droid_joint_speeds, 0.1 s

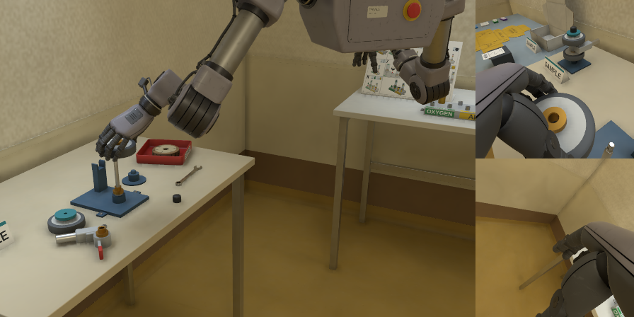R joints 15 17 115 15 -92 7, 522 -339 325, 0 0 -100, 100 0 0, 96, tips 15 -12 123, 26 105 124, 5 106 125, -16 106 122, -40 102 103. L joints -26 39 113 -9 -92 144, 310 566 215, 42 22 -88, 46 -89 0, 95, tips 15 10 124, 25 -99 125, 5 -101 125, -15 -96 122, -38 -92 108. Torso joints 653. Base. Camera -1126 723 737, 88 -31 -37, -33 -94 0

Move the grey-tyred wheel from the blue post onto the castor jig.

[0.01, 0.00, -0.01, 0.00, 0.00, 0.00, 0.00, 0.000, 0.000, 0.000, 0.000, 0.000, 0.000, 0.000, 0.000, 0.000, 0.000, 0.000, 0.000, 0.000, 0.000, 0.000, 0.36, -0.22, -0.23, -0.14, 0.00, -0.29, 0.16, 0.000, 0.000, 0.000, 0.000, 0.000, 0.000, 0.000, 0.000, 0.000, 0.000, 0.009, -0.003, 0.000, 0.000, 0.000, 0.000, 0.000, 0.000, 0.00]
